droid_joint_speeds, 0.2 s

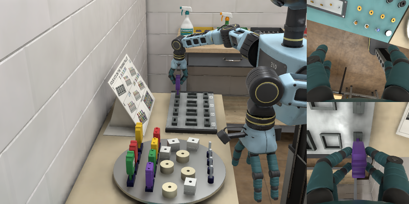R joints 113 98 -131 55 91 -69 -27, 253 -761 104, -1 -14 -99, 97 -24 2, 22, tips 19 -18 131, 19 21 131, -19 20 131, -19 -19 131. L joints 25 109 -13 111 -69 96 -75, 358 442 338, 0 0 -100, 0 -100 0, 112, tips 19 66 131, 19 -66 131, -19 -66 131, -19 66 131. Torso joints 799. Base. Camera 688 1088 843, -14 -90 -42, -99 16 -2

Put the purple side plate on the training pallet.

[0.00, 0.02, 0.04, 0.02, -0.04, -0.03, 0.01, 0.63, 0.000, -0.053, 0.001, 0.000, 0.049, 0.001, 0.000, 0.049, 0.001, 0.000, -0.048, 0.001, 0.00, 0.00, -0.01, 0.00, 0.00, 0.00, 0.00, 0.00, 0.000, 0.000, 0.000, 0.000, 0.000, 0.000, 0.000, 0.000, 0.000, 0.000, 0.000, 0.000, 0.000, 0.000, 0.000, 0.00]
